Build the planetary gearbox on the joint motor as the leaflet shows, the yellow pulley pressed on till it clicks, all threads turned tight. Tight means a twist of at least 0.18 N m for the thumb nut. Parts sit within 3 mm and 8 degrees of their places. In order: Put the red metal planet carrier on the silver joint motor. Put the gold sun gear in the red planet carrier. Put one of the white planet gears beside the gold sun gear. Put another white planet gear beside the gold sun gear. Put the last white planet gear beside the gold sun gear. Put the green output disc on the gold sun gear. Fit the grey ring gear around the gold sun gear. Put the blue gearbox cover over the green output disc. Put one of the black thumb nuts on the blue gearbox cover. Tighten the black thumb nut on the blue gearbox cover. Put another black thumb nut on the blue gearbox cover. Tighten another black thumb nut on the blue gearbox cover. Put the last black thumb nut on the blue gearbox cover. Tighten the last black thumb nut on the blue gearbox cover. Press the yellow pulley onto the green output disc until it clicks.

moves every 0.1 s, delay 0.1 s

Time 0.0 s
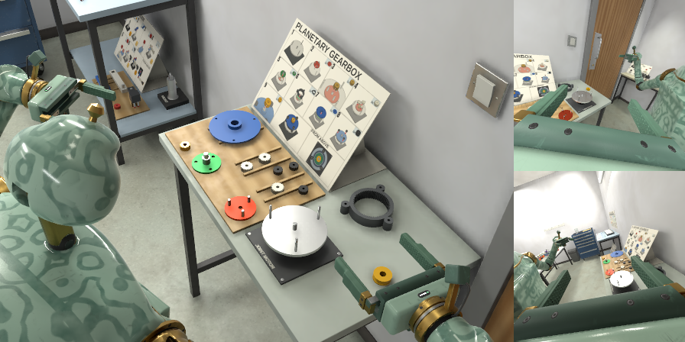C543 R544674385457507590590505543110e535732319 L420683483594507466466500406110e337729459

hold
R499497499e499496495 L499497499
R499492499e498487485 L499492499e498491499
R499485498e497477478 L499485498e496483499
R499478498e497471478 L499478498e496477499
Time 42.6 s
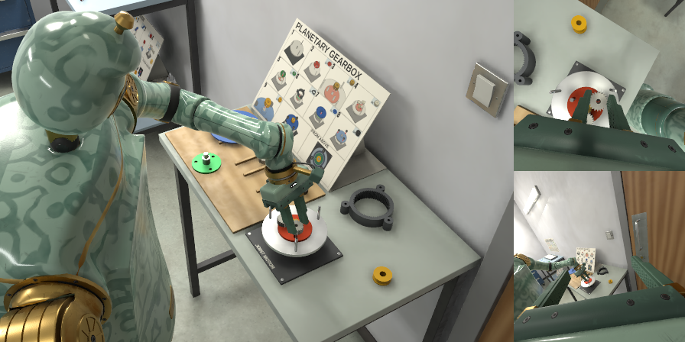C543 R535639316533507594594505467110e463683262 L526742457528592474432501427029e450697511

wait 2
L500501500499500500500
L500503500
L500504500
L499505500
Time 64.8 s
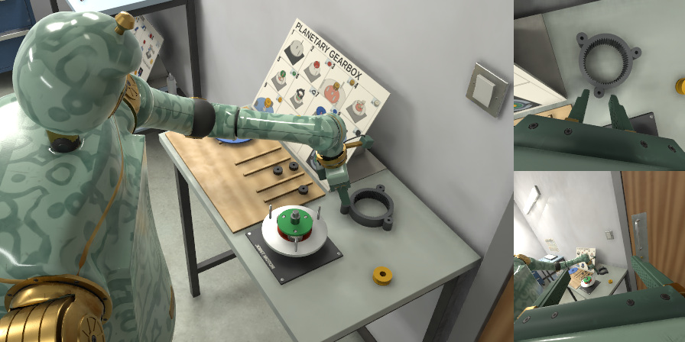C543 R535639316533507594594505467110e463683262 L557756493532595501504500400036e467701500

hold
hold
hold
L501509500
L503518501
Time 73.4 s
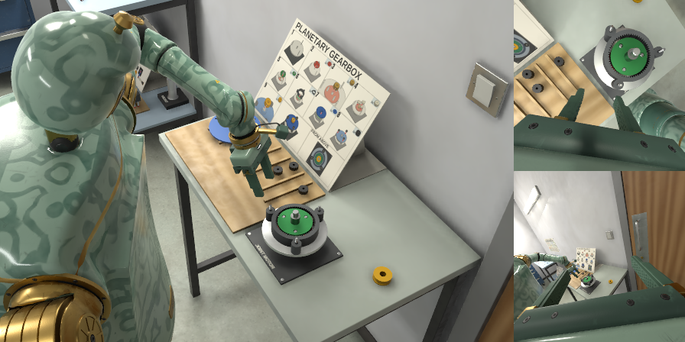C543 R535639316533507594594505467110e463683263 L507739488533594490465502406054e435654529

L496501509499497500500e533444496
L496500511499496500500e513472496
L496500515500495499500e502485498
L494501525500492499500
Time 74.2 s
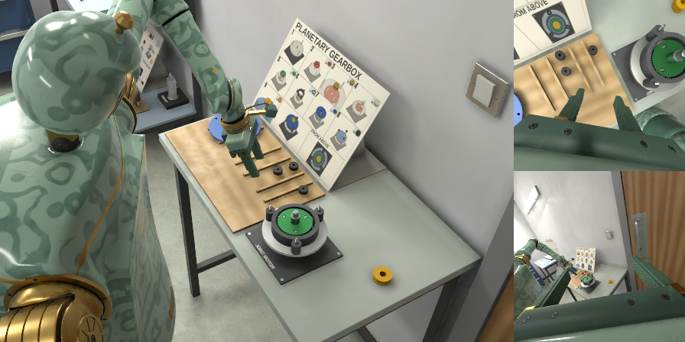C543 R536639316533507594594505467110e463683263 L503740507537593497487502401054e441632527

L487507554501481498500
L487507554501481498500
L487507555501481498500
L487507555501481498500
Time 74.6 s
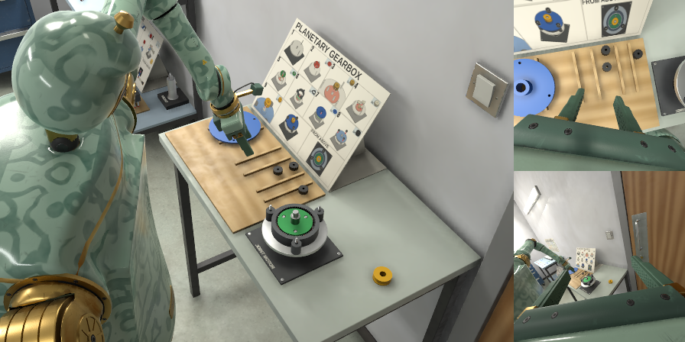C543 R535639316533507594594505467110e463683263 L497743530539592508515502401054e438631527

L487507555501481498500
L486508554501481498500
L486509554501481498500
L486511552501481498500
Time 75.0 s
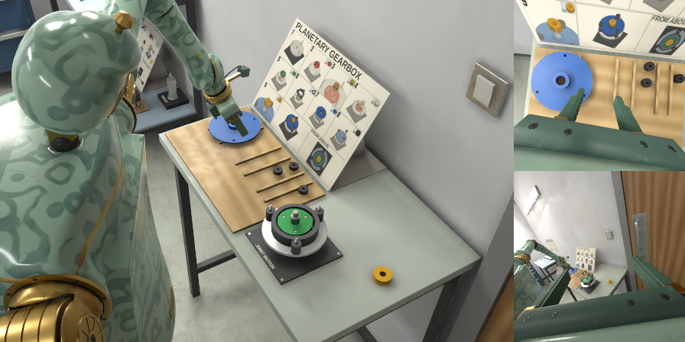C543 R535639316533507594594505467110e463683263 L491746553538590518541501409054e438633527

L487512548501482498500
L491514537501487499500
L496516520501493499500
L499514507
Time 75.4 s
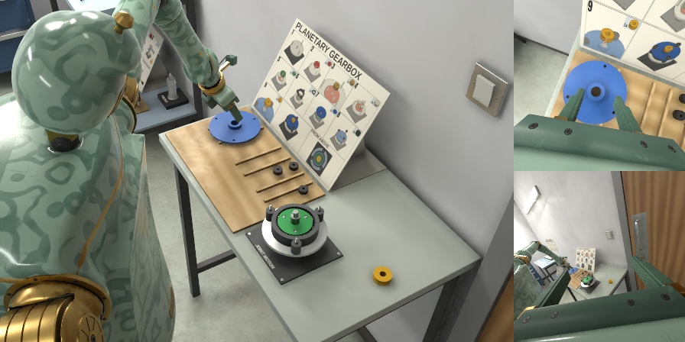C543 R535639316533507594594505467110e463683262 L486751572535589528561500421054e444639528

L499507501500499500500
hold
hold
hold
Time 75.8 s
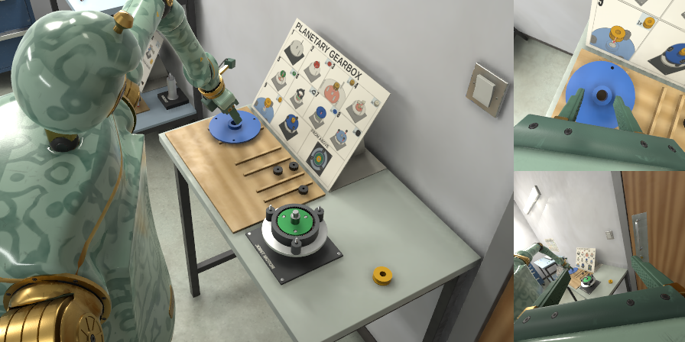C543 R535639316533507594594505467110e463683262 L486754574535589528563500423054e445643528

L500500500
hold
hold
hold
L504507500502499497500
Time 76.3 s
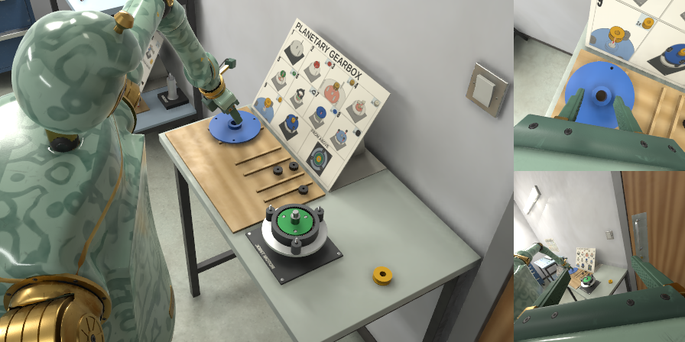C543 R535639316533507594594505467110e463683263 L486754574535589528563500423054e445643528

L509514500504498495500
L509517499503499496500
L504513499501500498500
L500507500
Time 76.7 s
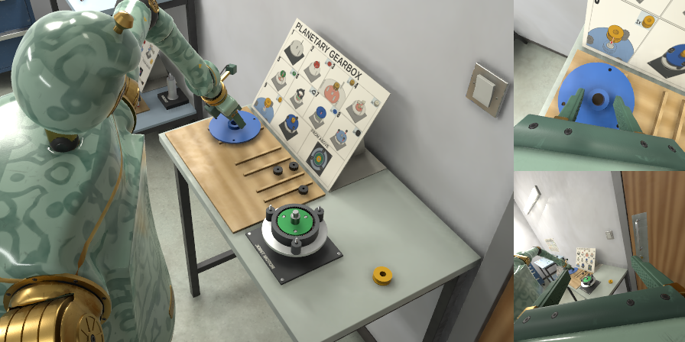C543 R535639316533507594594505467110e463683263 L489759574538587532565500424054e436652529

hold
hold
L500500500500500500472
hold
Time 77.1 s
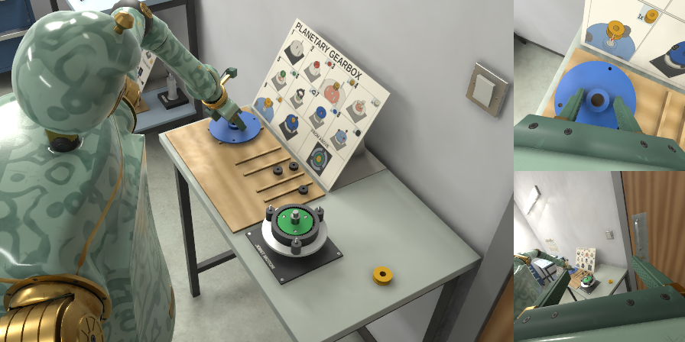C543 R535639316533507594594505467110e463683263 L488761574539586533565500424054e433656529

hold
hold
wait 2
L501490499
L501481498
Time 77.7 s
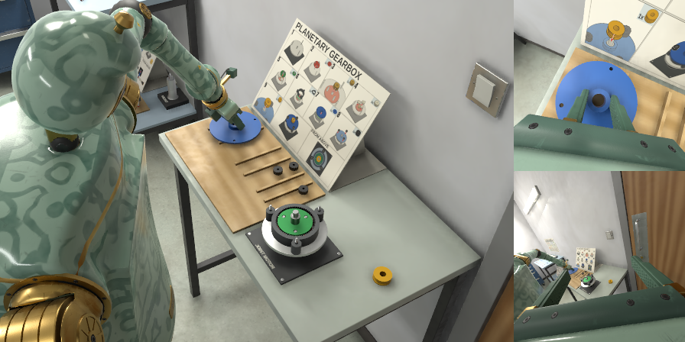C543 R535639316533507594594505467110e463683263 L489761574539586533565500424039e432656529

L504477490
L505481480
L507483475
L511484466
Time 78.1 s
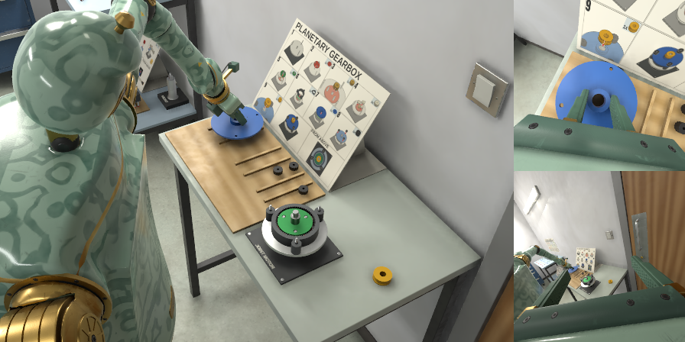C543 R535639316533507594594505467110e463683263 L490753570538586532565500424039e435646529

L515484456501500500500
L517484449
L518485448
L518486448
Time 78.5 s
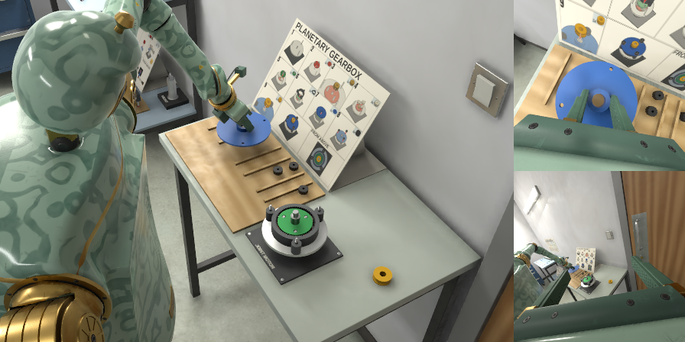C543 R535639316533507594594505467110e463683263 L497746550538586534565501424039e434640528

L518487449
L518487448
L518487448
L518488448
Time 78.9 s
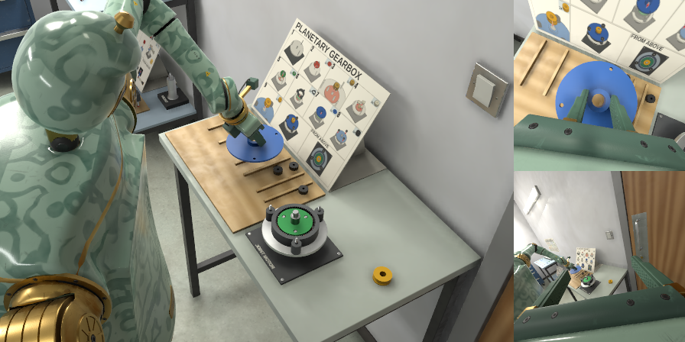C543 R535639316533507594594505467110e463683263 L504741528538586533565501424039e434645529

L518488449500500500500
L518488449
L518488449
L518489449
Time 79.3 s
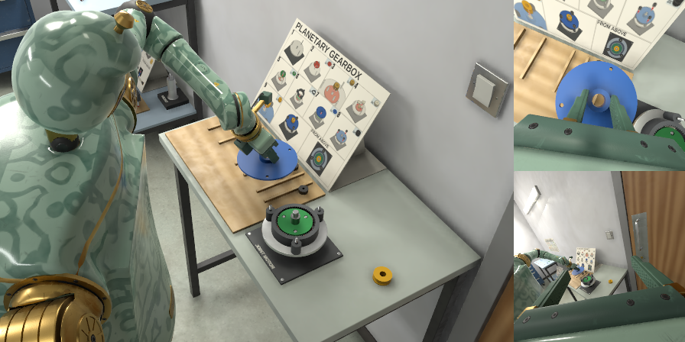C543 R535639316533507594594505467110e463683263 L512736506537587533565501424039e437667527

L519489449
L519490449501500500500
L518490448
L518491450
